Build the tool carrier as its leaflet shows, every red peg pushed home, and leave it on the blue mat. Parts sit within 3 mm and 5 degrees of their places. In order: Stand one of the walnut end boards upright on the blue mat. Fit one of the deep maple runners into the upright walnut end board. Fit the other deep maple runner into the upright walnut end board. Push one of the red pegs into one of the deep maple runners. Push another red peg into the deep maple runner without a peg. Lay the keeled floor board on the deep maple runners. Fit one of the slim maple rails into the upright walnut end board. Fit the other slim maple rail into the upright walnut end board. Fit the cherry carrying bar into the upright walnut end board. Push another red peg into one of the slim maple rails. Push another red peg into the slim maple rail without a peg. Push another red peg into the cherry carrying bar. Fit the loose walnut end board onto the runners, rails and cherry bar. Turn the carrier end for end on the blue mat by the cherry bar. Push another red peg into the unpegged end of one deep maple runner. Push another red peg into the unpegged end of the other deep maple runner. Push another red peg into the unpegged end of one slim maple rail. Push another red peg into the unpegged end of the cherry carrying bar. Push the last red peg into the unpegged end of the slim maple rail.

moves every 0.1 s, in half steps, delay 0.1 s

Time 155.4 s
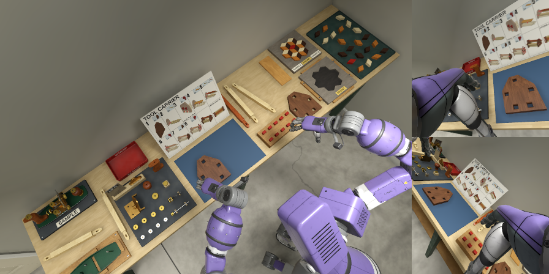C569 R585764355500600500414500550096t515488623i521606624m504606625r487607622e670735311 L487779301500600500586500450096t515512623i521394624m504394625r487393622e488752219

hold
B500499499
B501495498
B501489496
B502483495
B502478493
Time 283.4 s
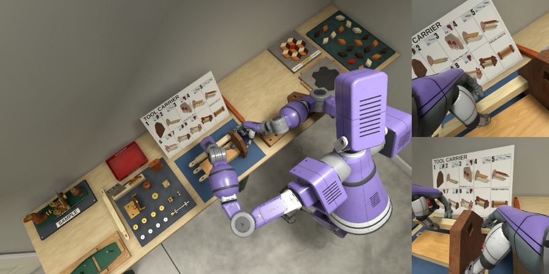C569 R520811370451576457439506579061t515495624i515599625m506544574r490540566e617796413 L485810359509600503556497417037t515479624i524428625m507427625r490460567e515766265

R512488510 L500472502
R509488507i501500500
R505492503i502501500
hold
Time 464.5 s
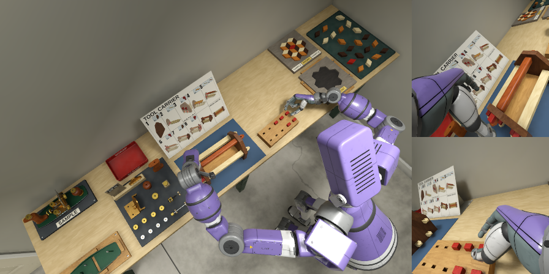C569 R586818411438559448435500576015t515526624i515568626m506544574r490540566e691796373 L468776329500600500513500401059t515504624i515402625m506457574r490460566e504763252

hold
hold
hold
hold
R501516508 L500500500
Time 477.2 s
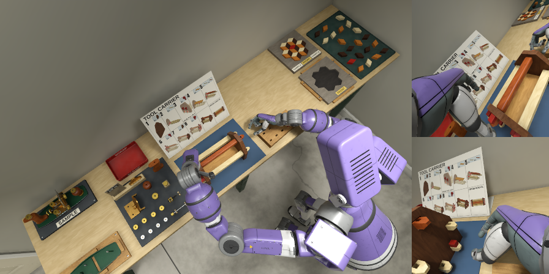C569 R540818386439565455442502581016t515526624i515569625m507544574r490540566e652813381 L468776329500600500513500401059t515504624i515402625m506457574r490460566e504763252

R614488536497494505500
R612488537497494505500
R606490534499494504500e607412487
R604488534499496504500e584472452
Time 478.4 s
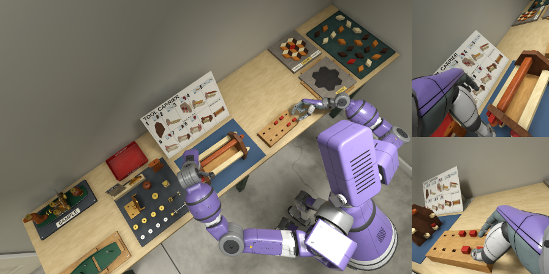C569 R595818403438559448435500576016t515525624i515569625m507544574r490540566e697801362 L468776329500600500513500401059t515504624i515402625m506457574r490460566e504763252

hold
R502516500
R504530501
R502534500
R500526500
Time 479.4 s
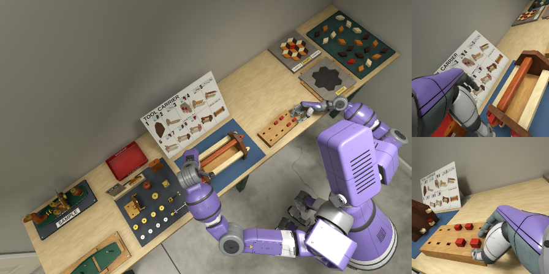C569 R596825403438559447435500576016t515525624i515569625m507544574r490540566e696803360 L468776329500600500513500401059t515504624i515402625m506457574r490460566e504763252

Rt500504500i500495500
Rt500504500i500495500
Rt500504500i500495500
Ri500495500
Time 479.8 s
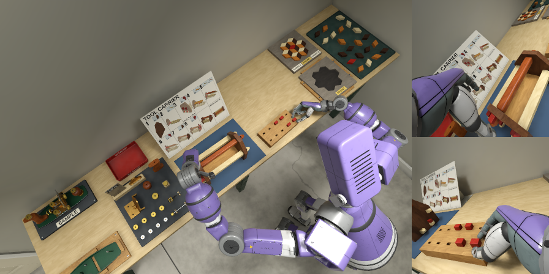C569 R596825403438559447435500576009t515530624i516563626m507544574r490540566e696803360 L468776329500600500513500401059t515504624i515402625m506457574r490460566e504763252

Rt500504500i501494500
Rt500504500i501494500
Rt500504499i501494498
Rt501517494i503482492m500500497r500500498
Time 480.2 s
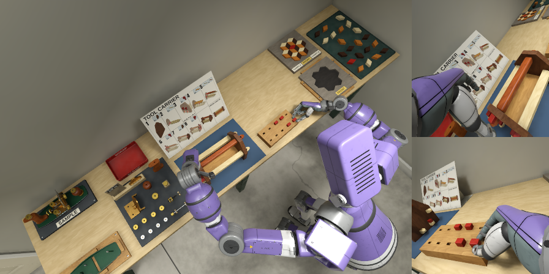C569 R596825403438559448435500576004t516533625i516559626m507544574r490540566e696803360 L468776329500600500513500401059t515504624i515402625m506457574r490460566e504763252

Rt503528487i505472485r500500497
Rt504532485i506469483m500500497r500500497
Rt504532485m500500497r500500497
Ri506469483m500500497r500500497
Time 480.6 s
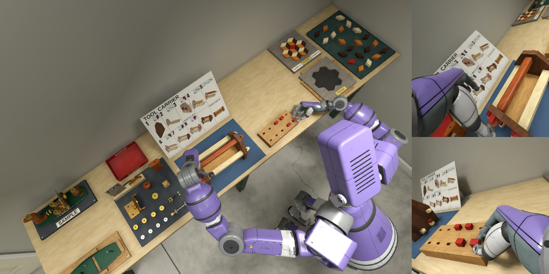C569 R596825403438559448435500576001t515534624i517557625m507544571r490540563e696803360 L468776329500600500513500401059t515504624i515402625m506457574r490460566e504763252

Rm500500497r500500497
Rm500500497r500501497
hold
R500498500m500500497r500501497
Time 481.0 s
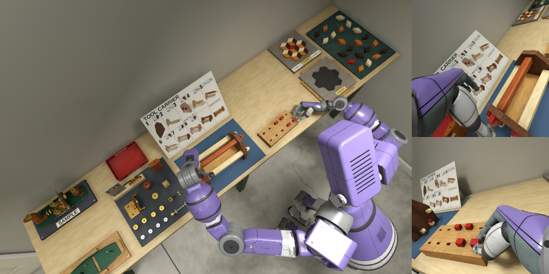C569 R596825403438559448435500576001t515534624i516557625m507544567r490541559e696803360 L468776329500600500513500401059t515504624i515402625m506457574r490460566e504763252

R500482500
R500464500m500500497r500501498
R500448498
R491438495
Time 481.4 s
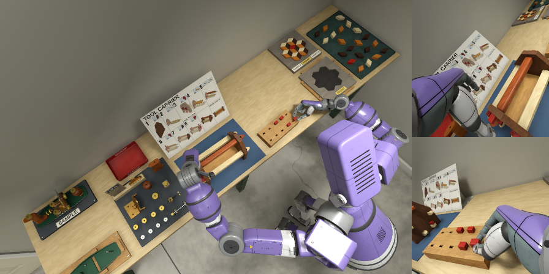C569 R596820403438559448435500576001t515534624i516557625m507544564r490542556e696802361 L468776329500600500513500401059t515504624i515402625m506457574r490460566e504763252

R461442481
R429450466498500502500e489464548
R406462453497500505500
R400474449495502505500
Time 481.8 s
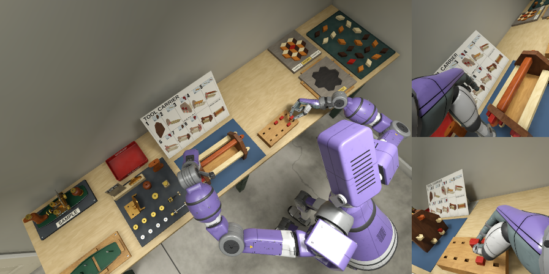C569 R588810400438558447435500576001t515534624i516557625m507544563r490542556e696797367 L468776329500600500513500401059t515504624i515402625m506457574r490460566e504763252

R396488448491504507500
R398500448489504510500e444490558
R402514449490504512500e428546532
R402524451490504512500e413594502
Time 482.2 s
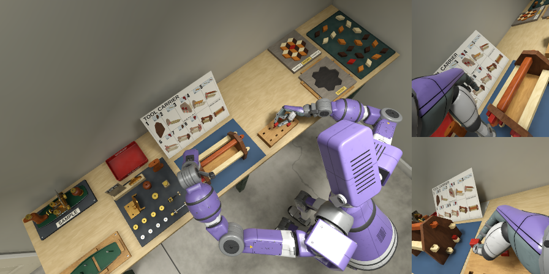C569 R565807388435552445436502577001t515534624i516557625m507544563r490542556e687790380 L468776329500600500513500401059t515504624i515402625m506457574r490460566e504763252

R398536450486504512500e402618477
R402544451486506514500e405614459
R408552450486506514500e412602446
R419548455488504512500
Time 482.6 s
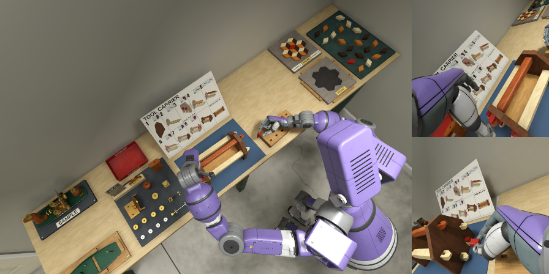C569 R545814377428540443439503579001t515534624i516557625m507544563r490542556e669810378 L468776329500600500513500401059t515504624i515402625m506457574r490460566e504763252

R434534461493502507500
R453522470496502503500
R477510483
R493504493
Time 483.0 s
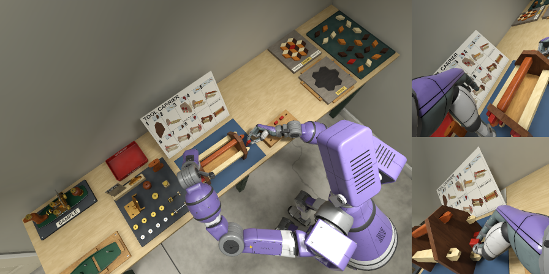C569 R532820370426534442440505580001t515534624i516557625m507544563r490542556e656823369 L468776329500600500513500401059t515504624i515402625m506457574r490460566e504763252

hold
R500500500
R498500498
R491500493502500498500
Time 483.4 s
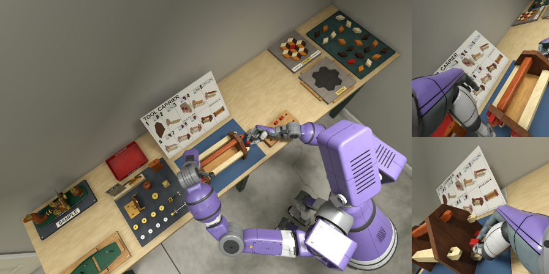C569 R532820370426534442440505580001t515534624i516557625m507544563r490542556e654824368 L468776329500600500513500401059t515504624i515402625m506457574r490460566e504763252

R482502486503500495500
R477504481505500495500
R479504481505500495500
R486504488505500493500
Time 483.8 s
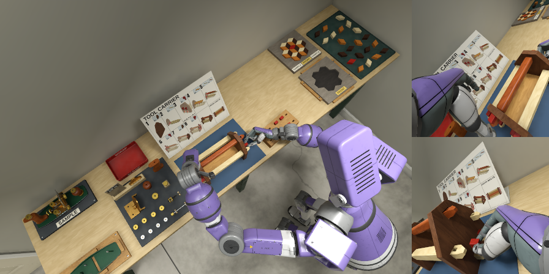C569 R529821367427537443440504580001t515534624i516557625m507544563r490542556e651826366 L468776329500600500513500401059t515504624i515402625m506457574r490460566e504763252

R493504495505500493500
R498506498505500493500
R498506498503500494500t505531485i506470484m500501499r500501500
hold
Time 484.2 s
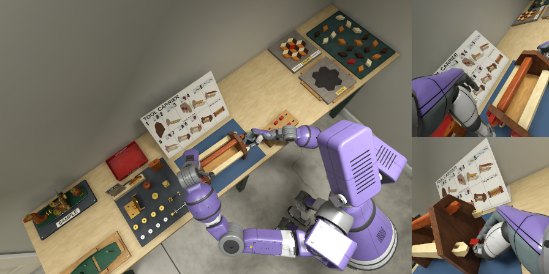C569 R527822366429543444440504580001t515534624i516557625m507544563r490542556e647826365 L468776329500600500513500401059t515504624i515402625m506457574r490460566e504763252

hold
hold
R500502498503502495500
R497502496507502491500
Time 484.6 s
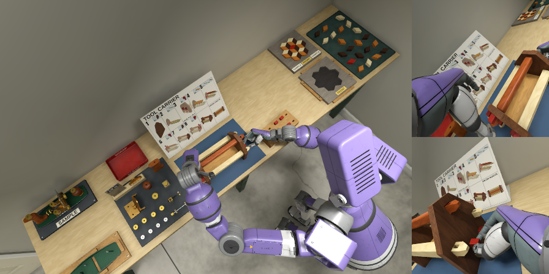C569 R527823366429544445440505580001t516535624i516557625m507545563r490543556e647826366 L468776329500600500513500401059t515504624i515402625m506457574r490460566e504763252

R495502497509502489500
R495502497509502489500
R497504496507502489500
R497502496507502489500
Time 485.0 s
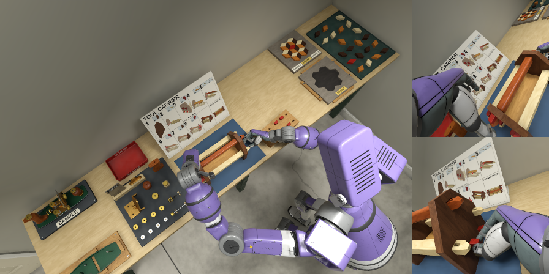C569 R526823365432552449442505581001t516535624i516557625m507545563r490543556e644827366 L468776329500600500513500401059t515504624i515402625m506457574r490460566e504763252

R497502496508502487500
R497504496508502487500
R497506496507500489500
R498510498505500493500
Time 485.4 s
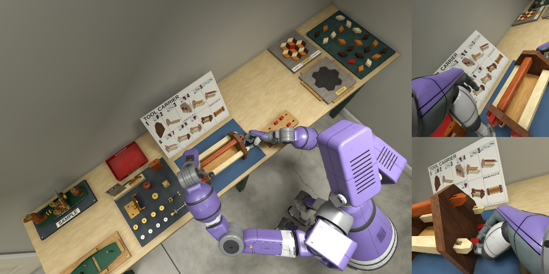C569 R526824365436561453444505582001t516535624i516557625m507545563r490543556e640826366 L468776329500600500513500401059t515504624i515402625m506457574r490460566e504763252

R498512498503500495500
R500512498
R500508498
hold
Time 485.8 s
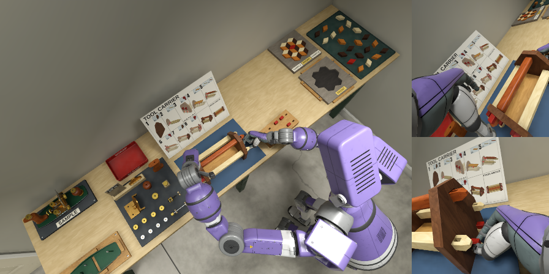C569 R526827364438563454444505583001t516535624i516557625m507545563r490543556e639826366 L468776329500600500513500401059t515504624i515402625m506457574r490460566e504763252

R500502500500500498500
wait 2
Rt504524490i504476489
Rt501508497i501491497
Rt500499500i500501500
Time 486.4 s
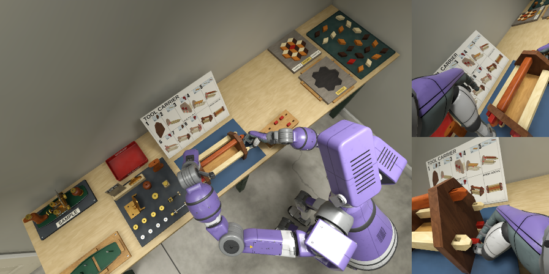C569 R526827364438564454444505583002t516535624i517557625m507545562r490543556e639826366 L468776329500600500513500401059t515504624i515402625m506457574r490460566e504763252

Rt500499500i500501500
Rt500499500i500502500
Rt500498500i500502500
Rt500495500i499506500m500500502r500499501
Rt500493500i499508499r500498505
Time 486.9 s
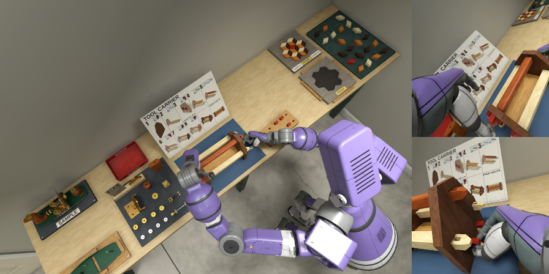C569 R526827364438564454444506583006t516532624i516560626m507545562r490543556e639826366 L468776329500600500513500401059t515504624i515402625m506457574r490460566e504763252

Rt499496501i499506500m500499507r500497507
Rt499498500m500497506r500498506
R500498500m499499508r500499505
R509492507
